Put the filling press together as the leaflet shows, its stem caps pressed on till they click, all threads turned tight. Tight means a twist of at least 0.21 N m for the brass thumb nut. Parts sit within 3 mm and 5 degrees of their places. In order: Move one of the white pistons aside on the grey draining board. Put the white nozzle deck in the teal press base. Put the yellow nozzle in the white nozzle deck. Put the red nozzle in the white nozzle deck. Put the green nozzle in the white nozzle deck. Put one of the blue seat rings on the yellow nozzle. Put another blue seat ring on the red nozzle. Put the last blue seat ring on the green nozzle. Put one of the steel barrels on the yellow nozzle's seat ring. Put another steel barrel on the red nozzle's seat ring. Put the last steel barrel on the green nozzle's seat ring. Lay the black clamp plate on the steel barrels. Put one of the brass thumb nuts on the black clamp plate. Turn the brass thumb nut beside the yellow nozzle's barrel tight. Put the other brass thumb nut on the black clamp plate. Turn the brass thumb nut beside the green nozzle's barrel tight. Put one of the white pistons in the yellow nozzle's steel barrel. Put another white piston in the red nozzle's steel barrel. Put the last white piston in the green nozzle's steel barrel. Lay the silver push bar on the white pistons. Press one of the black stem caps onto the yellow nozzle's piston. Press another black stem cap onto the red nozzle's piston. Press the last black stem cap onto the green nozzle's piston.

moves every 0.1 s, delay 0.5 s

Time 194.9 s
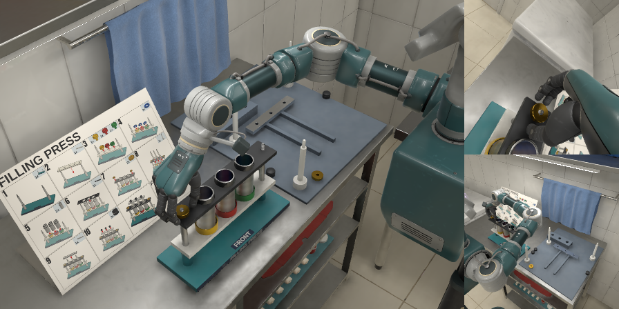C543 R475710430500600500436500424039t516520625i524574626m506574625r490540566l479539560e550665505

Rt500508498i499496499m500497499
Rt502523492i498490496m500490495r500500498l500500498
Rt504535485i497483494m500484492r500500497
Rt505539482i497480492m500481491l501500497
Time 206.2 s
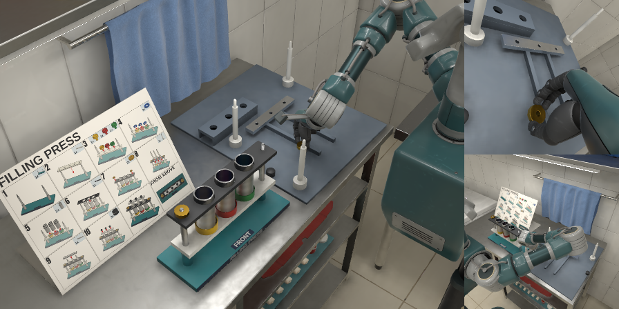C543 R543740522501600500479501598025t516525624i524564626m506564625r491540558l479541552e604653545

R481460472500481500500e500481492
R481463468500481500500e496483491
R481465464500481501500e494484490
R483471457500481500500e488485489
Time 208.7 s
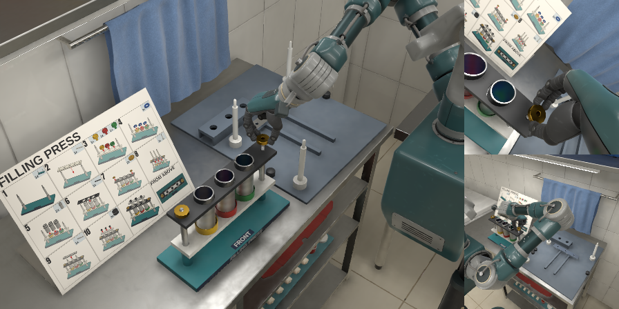C543 R517705480500600499414501550025t515525624i524564626m506564625r490543556l478542551e590632530

R500505499
R500503499
hold
hold
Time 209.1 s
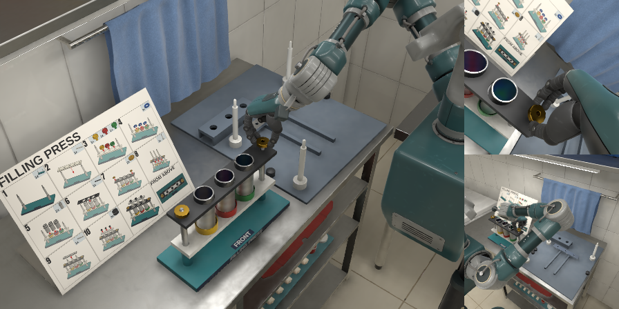C543 R517707481500600499414501550025t515525624i524564626m506564625r490543556l478542551e589633530

Rt500509498i500497499m500495498
Rt500501500i500499500m500499500
Rt500499500i500501500m500501500
Rt500499500i500502500m500502500
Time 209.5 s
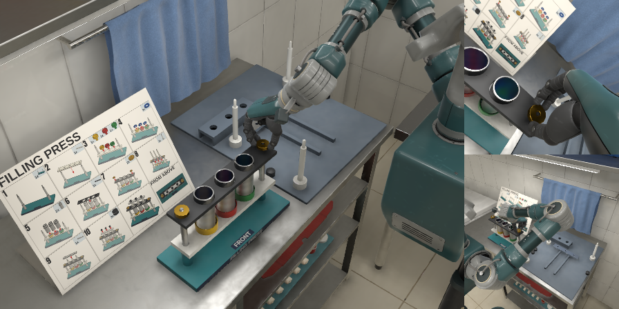C543 R517708481500600499414501550026t515523625i524564626m506564625r490543556l478542551e589634530

Rt500499500i500503500m500503500
Rt500498500i500503500m500503500
R500500498t500495500i500508500m500507500r500499504l500498502
Rt500496500l500499503
Rt500500499r500497504l501498506
Rt500502500i500501500m501502500r500499505l500499504
R498500500r500499505
R494501502t500501500r500500504l500500502
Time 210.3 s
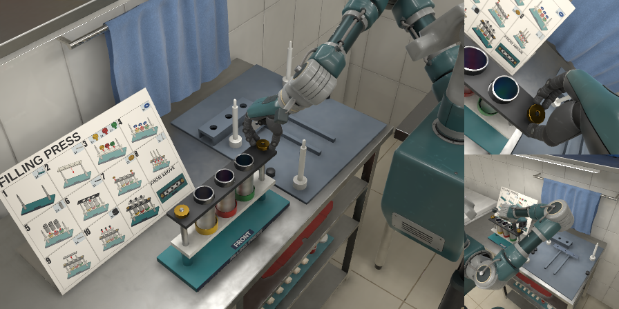C543 R517708481500600499414501550032t515520625i524568626m506568625r490543556l478542551e589634530

R490502501
R488501496t500503500e491499494
R486500495r500500501l501500501
R484500498501500501500t502509499
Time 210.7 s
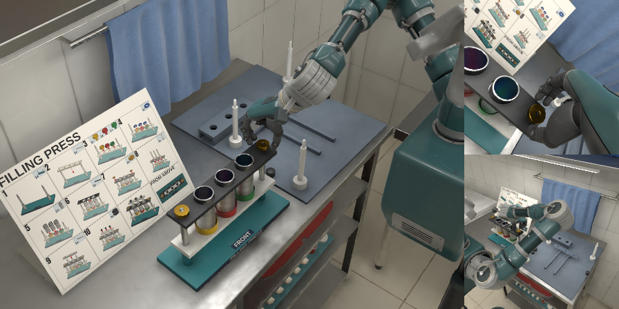C543 R517709481500600499414501550039t515519624i524574626m506573625r490540561l479540556e588634530

R485500504t502512499
R488500510t500514498l500499501
R494500514t497513498
R501499516t495509498
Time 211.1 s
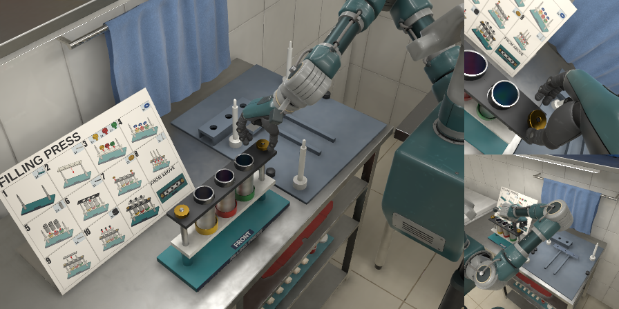C543 R513709480501600499414501550046t514513625i524573626m507574625r490540565l478540558e585634528

R507499514t493504499
R512500509t493499500
R514500503t495496501
R514500497t497494502
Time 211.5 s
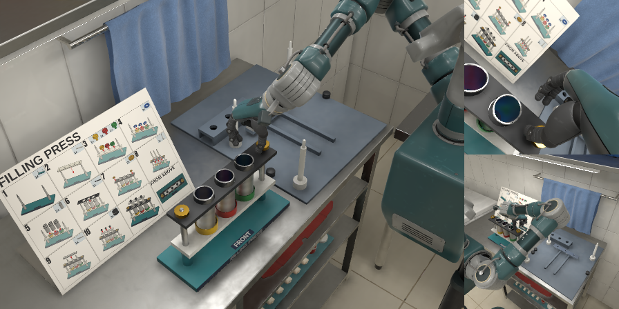C543 R508709481500600500413500550040t520519625i524573626m507574625r490540566l479539559e584635528

R512500491t499492502
R509501486t501490502e498495496
R504500483t504489502
R498500482t506490502
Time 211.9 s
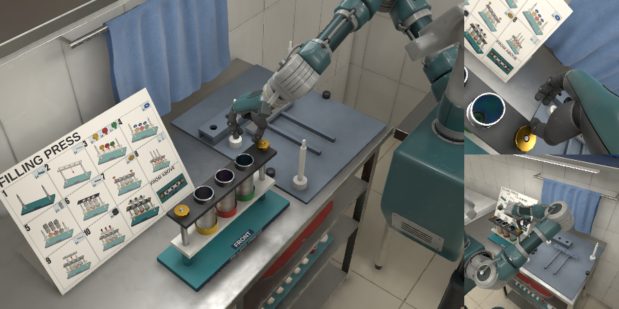C543 R510709488500600500414500550029t514530622i524573626m507574625r490540566l479539560e589636532

R491500484t509495501
R486500489t510500500
R484500496t509505500
R485499503t505507499
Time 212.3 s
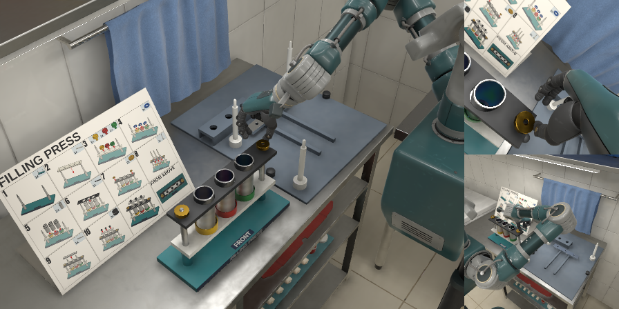C543 R515709485500600500414500550035t508523624i524573626m507574625r490540566l479539560e589634531

R489499509t501508499
R494500512t498508499
R500500513t496506500
R505500514
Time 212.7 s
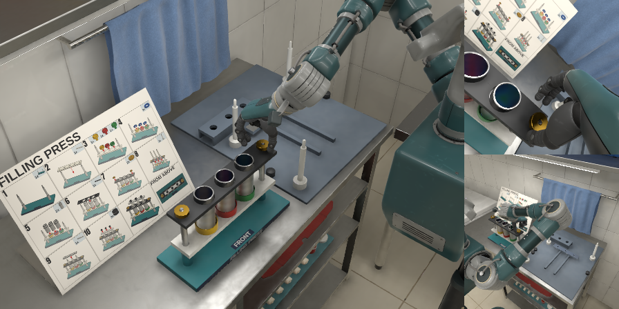C543 R513709480500600500413500550047t515512625i524573626m507574625r490540566l479539560e585634529

R511500512t492502500e513499506
R515501506t490498500
R516501498t489494501
R515501492t491490501
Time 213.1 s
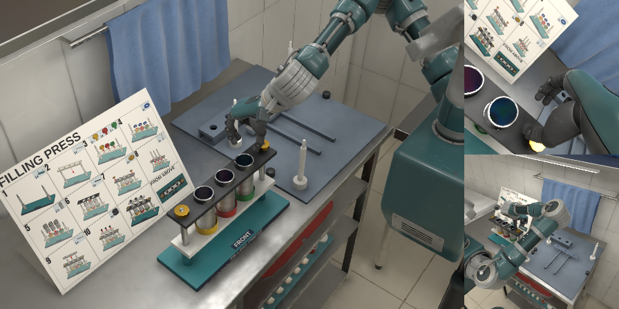C543 R507709482500600500413500550040t523518624i524573626m507574625r490540566l479539560e584636529

R511501487t495487502
R506501483t499486502
R500500482t503488502
R493500483t507492501
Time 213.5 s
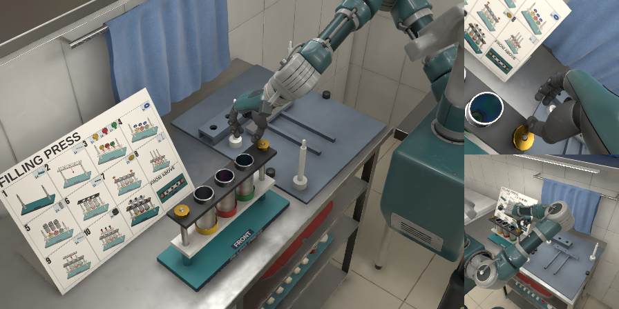C543 R510709488500600500414500551028t519530623i524573626m507574625r490540566l479539560e589636532

R488500488t508498500
R485500495t508504500
R486499502t506508500
R488499507t503511500e499501500
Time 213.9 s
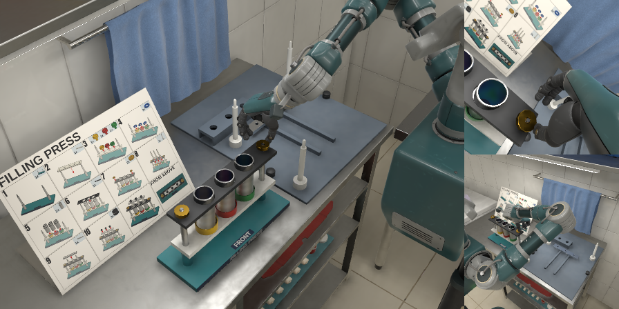C543 R515709484500600500414500550040t506519624i524573626m507574625r490540566l479539560e588635531

R492500512t500513499
R497500515t497513499
R504500515t494511499
R511500512t491506499
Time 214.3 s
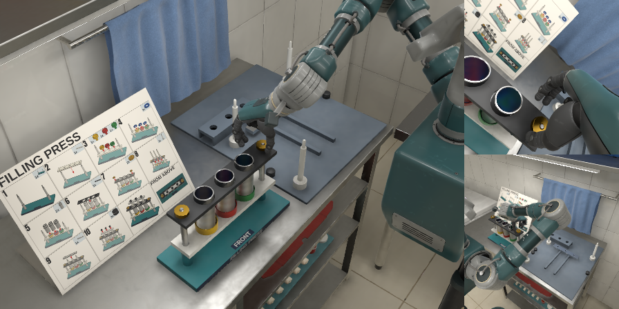C543 R511709480500600500413500550049t514509625i524573626m507574625r490540566l479539560e584635528

R515501506t490501500
R516501500t491496500
R515501493t494493501
R512500488t498491501
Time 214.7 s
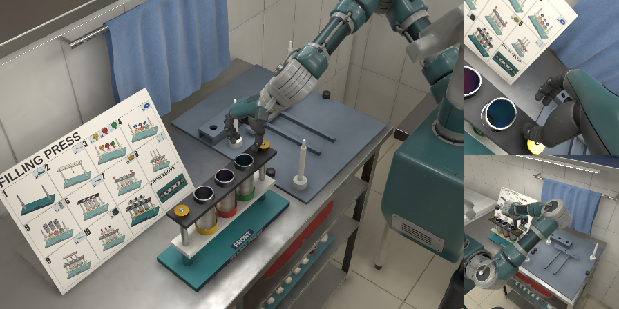C543 R507709484500600500414500551036t523523624i524573626m507574625r490540566l479539560e586636530

R506500485t501491502
R501500482t504490502e490495492
R494500482t507491502e487495491
R489500486t511496501
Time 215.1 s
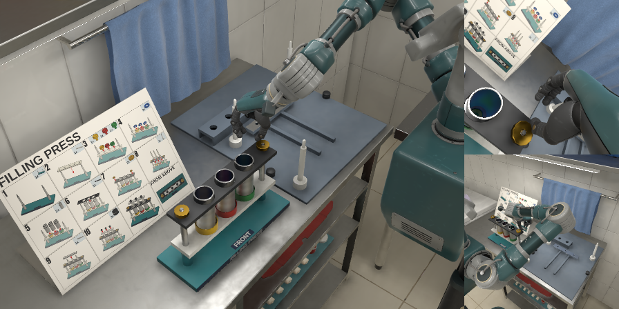C543 R512709488500600500414500551028t513530623i524573626m507574625r490540566l479539560e590636532

R485500493t512502501
R484499500t509507500
R487499506t505509499
R492500511t500510499
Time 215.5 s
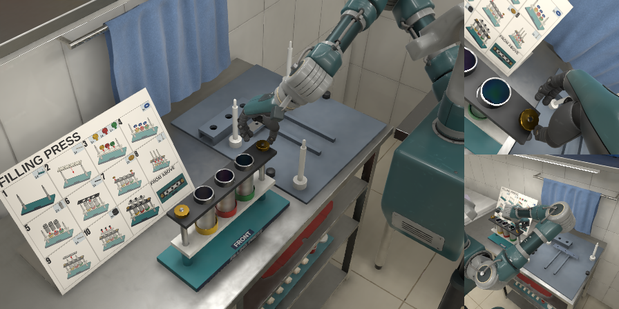C543 R515709484500600500414500550039t505520624i524573626m507574625r490540566l479539560e589635531

R498500514t497508499
R503500514t495506500
R508500512
R513500508t491499500
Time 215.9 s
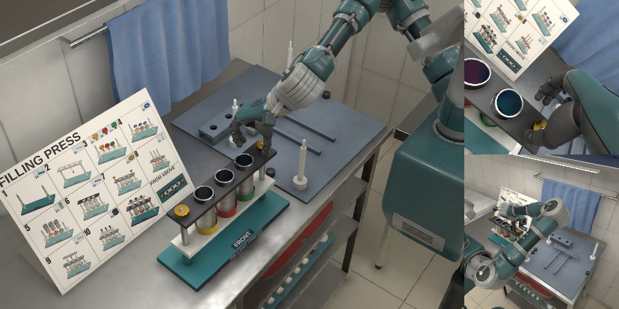C543 R510709480500600500413500550046t519512625i524573626m507574625r490540566l479539560e584635528

R516500502t489495500
R517501495t490491501e508496501
R513501489t493488501
R508501484t497487502
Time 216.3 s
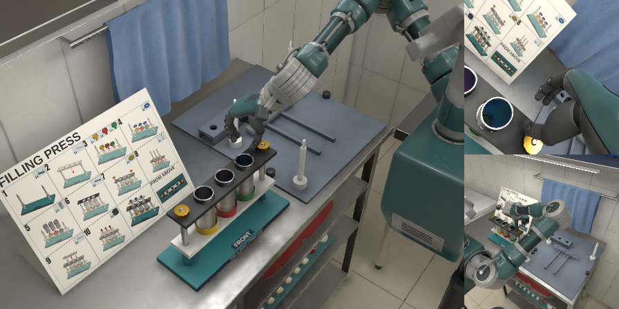C543 R507709485500600500414500551035t524524624i524573626m507574625r490540566l479539560e585636530

R502500482t502488502
R496500482t506491502
R490500486t509496501
R486500491t510501501
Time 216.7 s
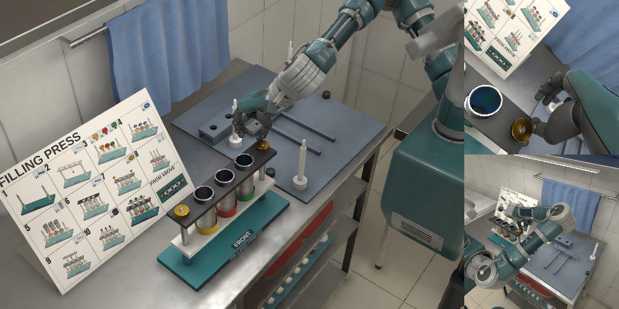C543 R513709487499600500414500551030t511529623i524573626m507574625r490540566l479539560e590635532

R485499498t509506500
R486499505t507510500
R490500510t503513499
R495500514t499514499
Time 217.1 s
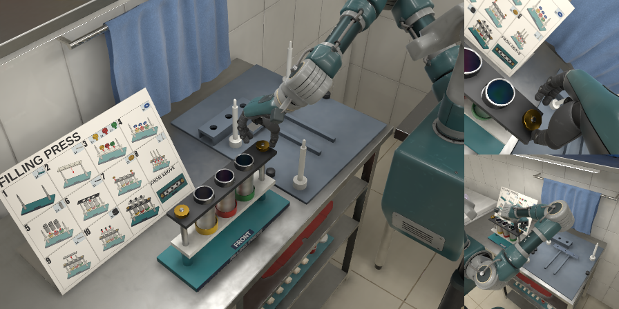C543 R514710481500600500413500550046t507512624i524573626m507574625r490540566l479539560e586635529

R502500515t496513499
R508500513e513499507
R513500508t491503500
R516500503t491498500
